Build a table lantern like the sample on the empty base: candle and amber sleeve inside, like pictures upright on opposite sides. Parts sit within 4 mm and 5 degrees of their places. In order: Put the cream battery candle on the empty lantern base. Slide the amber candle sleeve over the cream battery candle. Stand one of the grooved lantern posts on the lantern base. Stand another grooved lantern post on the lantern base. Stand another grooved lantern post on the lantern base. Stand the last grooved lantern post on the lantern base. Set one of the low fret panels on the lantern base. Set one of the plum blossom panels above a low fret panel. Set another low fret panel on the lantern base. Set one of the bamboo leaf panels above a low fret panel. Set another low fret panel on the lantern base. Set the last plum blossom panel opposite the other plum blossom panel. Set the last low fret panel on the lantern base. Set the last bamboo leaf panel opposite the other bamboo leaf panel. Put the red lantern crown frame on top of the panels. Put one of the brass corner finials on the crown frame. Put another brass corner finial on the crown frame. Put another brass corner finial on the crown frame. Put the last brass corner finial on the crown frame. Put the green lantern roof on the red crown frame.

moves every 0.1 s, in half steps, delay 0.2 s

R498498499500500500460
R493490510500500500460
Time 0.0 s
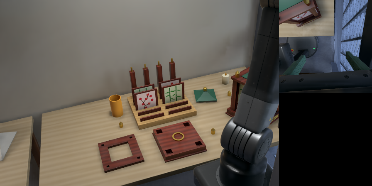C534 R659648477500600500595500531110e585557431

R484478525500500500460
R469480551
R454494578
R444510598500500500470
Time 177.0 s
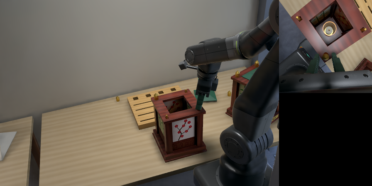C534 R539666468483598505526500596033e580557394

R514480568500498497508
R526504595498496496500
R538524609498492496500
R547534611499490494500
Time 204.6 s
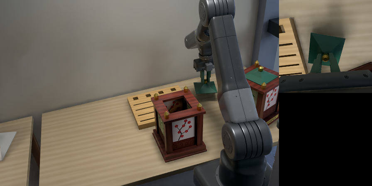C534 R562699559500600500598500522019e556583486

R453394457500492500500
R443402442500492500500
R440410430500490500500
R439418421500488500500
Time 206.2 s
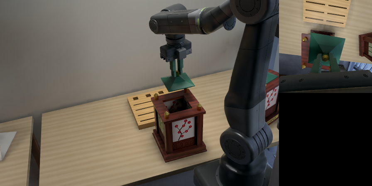C534 R520648486501600501588499548019e565554414

R498558476
R499540492
R500520497
hold
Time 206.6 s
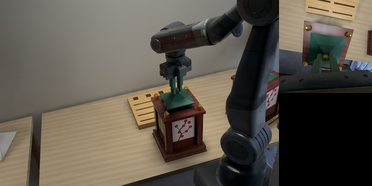C534 R519660479500600500587500550019e565554414

hold
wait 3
R503500502
hold
hold
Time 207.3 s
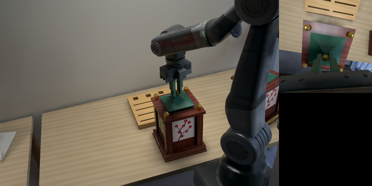C534 R519661479500600500587500550019e565554414

hold
R500504500
R498510499
R498512499
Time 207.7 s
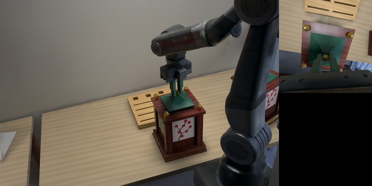C534 R519661479500600500587500550019e565554415

R500512500
R502512501
R502510501
hold
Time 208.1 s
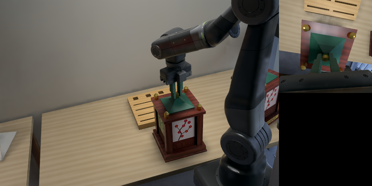C534 R519664479500600500587500550019e563554416

R501502498
hold
hold
R500502500500500500515
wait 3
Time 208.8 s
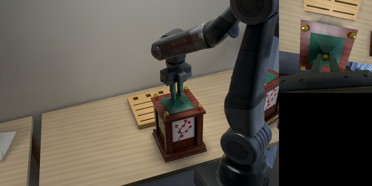C534 R519665479500600500587500550019e563554416

hold
hold
R501488498
R501466498
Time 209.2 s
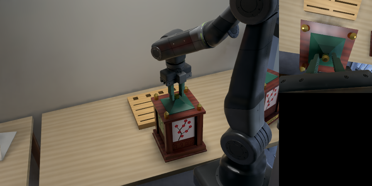C534 R519665479500600500587500550034e563554416

R505442494
R512426481
R520424470500500500508
R526430459
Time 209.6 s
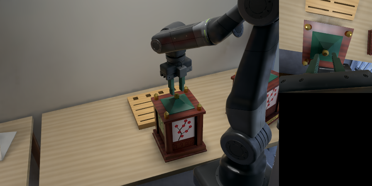C534 R520654478500600500587500550034e569554410

R527444458
R525462461
R519484472
R510504483
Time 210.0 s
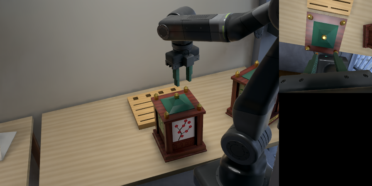C534 R526642469500600501587500550042e582556400

R505510494
R501506498
R500502500
hold
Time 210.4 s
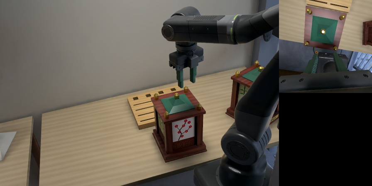C534 R527642467500600500587500550042e584557398

hold
hold
hold
hold
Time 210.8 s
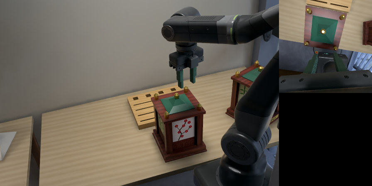C534 R527642467500600500587500550042e584557399

hold
hold
hold
hold
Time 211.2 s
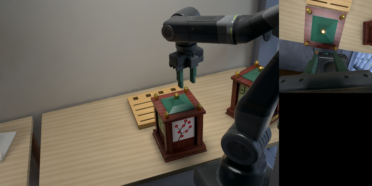C534 R527642467500600500587500550042e584557399

done
